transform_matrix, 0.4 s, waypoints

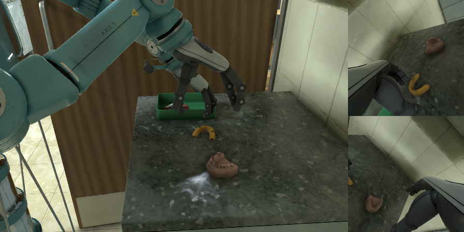R 559 -96 209, 0 0 -100, 100 0 0, 96, tips 15 -12 123, 21 106 124, 4 106 125. L 565 139 65, 0 0 -100, -91 40 0, 60, tips 15 -9 125, 21 -85 126, 4 -84 125. Camera 473 -595 461, 4 87 -49, 100 -5 -1
right matrix: -0.001 1.000 0.000 0.559 1.000 0.001 -0.001 -0.096 -0.001 0.000 -1.000 0.209; gripper: 0.096; thumb: 0.015 -0.012 0.123; index: 0.021 0.106 0.124; middle: 0.004 0.106 0.125
left matrix: -0.404 -0.915 0.000 0.565 -0.915 0.404 0.003 0.139 -0.003 0.001 -1.000 0.065; gripper: 0.060; thumb: 0.015 -0.009 0.125; index: 0.021 -0.085 0.126; middle: 0.004 -0.084 0.125

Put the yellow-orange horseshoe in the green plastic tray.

right matrix: -0.001 1.000 0.000 0.559 1.000 0.001 0.000 -0.096 0.000 0.000 -1.000 0.209
left matrix: -0.511 -0.859 0.000 0.571 -0.859 0.511 0.003 0.117 -0.003 0.001 -1.000 0.062; gripper: 0.061; thumb: 0.016 -0.008 0.125
